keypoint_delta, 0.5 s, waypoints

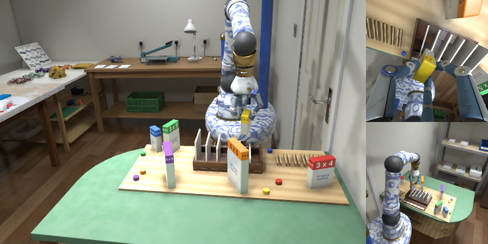R 194 398 1007, 3 100 9, -93 -1 37, 32, tips 0 -26 147, 19 13 145, -19 13 146. Base. Camera 596, -2 38 92, 100 5 0

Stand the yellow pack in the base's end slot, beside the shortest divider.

R537551498490498517514501492t500507497i498495498m503495498 B500500500
